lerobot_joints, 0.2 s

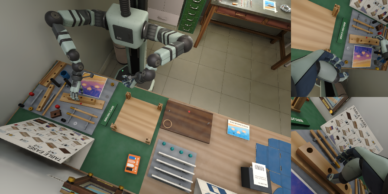R joints 121 30 45 104 33 27 -29, 609 -148 81, 25 3 -97, 96 10 25, 48, tips 13 9 105, 18 70 105, 3 70 105, -10 70 102. L joints 130 49 64 94 56 -52 33, 474 141 244, -32 -91 -27, -39 -14 91, 20, tips 12 -23 105, 18 -55 105, 3 -55 105, -10 -56 102. Torso joints 645. Base. Camera 866 380 962, -41 -10 -91, -31 95 3
{"right_j1.pos": 120.9, "right_j2.pos": 29.9, "right_j3.pos": 44.9, "right_j4.pos": 103.6, "right_j5.pos": 32.9, "right_j6.pos": 27.3, "right_j7.pos": -28.7, "right_grip.pos": 60, "right_thumb_x.pos": 12.9, "right_thumb_y.pos": 9.1, "right_thumb_z.pos": 104.7, "right_index_x.pos": 17.7, "right_index_y.pos": 69.7, "right_index_z.pos": 105.5, "right_middle_x.pos": 3.4, "right_middle_y.pos": 69.6, "right_middle_z.pos": 105.3, "right_ring_x.pos": -10.4, "right_ring_y.pos": 70.5, "right_ring_z.pos": 102.2, "left_j1.pos": 129.9, "left_j2.pos": 49.4, "left_j3.pos": 63.7, "left_j4.pos": 94.1, "left_j5.pos": 55.6, "left_j6.pos": -52.4, "left_j7.pos": 32.6, "left_grip.pos": 24, "left_thumb_x.pos": 12.4, "left_thumb_y.pos": -23.2, "left_thumb_z.pos": 104.5, "left_index_x.pos": 17.6, "left_index_y.pos": -55.4, "left_index_z.pos": 105.1, "left_middle_x.pos": 3.5, "left_middle_y.pos": -55.3, "left_middle_z.pos": 104.8, "left_ring_x.pos": -10.4, "left_ring_y.pos": -55.9, "left_ring_z.pos": 102.2, "t1.pos": 644.8, "forward.pos": 0.0, "left.pos": 0.0, "turn_left.pos": 0.0}

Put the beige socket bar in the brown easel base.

{"right_j1.pos": 117.9, "right_j2.pos": 29.2, "right_j3.pos": 43.7, "right_j4.pos": 102.4, "right_j5.pos": 29.8, "right_j6.pos": 28.9, "right_j7.pos": -30.3, "right_grip.pos": 59, "right_thumb_x.pos": 13.0, "right_thumb_y.pos": 8.9, "right_thumb_z.pos": 104.7, "right_index_x.pos": 17.6, "right_index_y.pos": 69.2, "right_index_z.pos": 105.6, "right_middle_x.pos": 3.4, "right_middle_y.pos": 69.8, "right_middle_z.pos": 105.3, "right_ring_x.pos": -10.4, "right_ring_y.pos": 70.4, "right_ring_z.pos": 102.2, "left_j1.pos": 129.9, "left_j2.pos": 49.4, "left_j3.pos": 63.7, "left_j4.pos": 94.1, "left_j5.pos": 55.6, "left_j6.pos": -52.4, "left_j7.pos": 32.6, "left_grip.pos": 24, "left_thumb_x.pos": 12.3, "left_thumb_y.pos": -23.2, "left_thumb_z.pos": 104.5, "left_index_x.pos": 17.6, "left_index_y.pos": -55.6, "left_index_z.pos": 105.1, "left_middle_x.pos": 3.5, "left_middle_y.pos": -54.7, "left_middle_z.pos": 104.9, "left_ring_x.pos": -10.5, "left_ring_y.pos": -55.7, "left_ring_z.pos": 102.2, "t1.pos": 644.8, "forward.pos": 0.0, "left.pos": -0.1, "turn_left.pos": 0.0}
